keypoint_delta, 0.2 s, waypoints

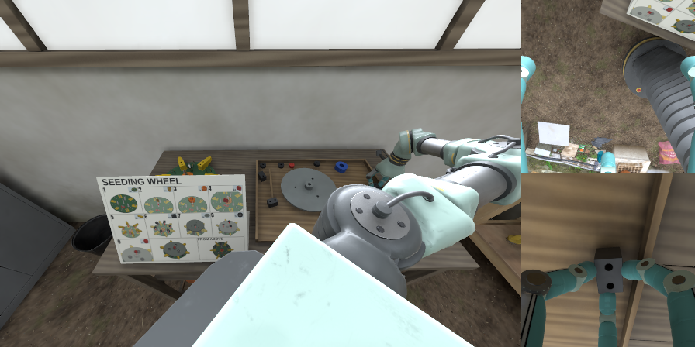R 509 584 484, 0 100 0, 91 0 -41, 28, tips 0 -21 146, 19 12 146, -19 10 146. L -486 238 77, 0 100 0, 64 0 77, 142, tips 0 82 147, 71 -41 147, -71 -41 147. Base. Head -50 46. Camera 1446, 0 72 69, 100 0 0

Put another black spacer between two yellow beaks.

R498491500514501494486501506t500504498i493495497m506498498 L500500500 B500500500
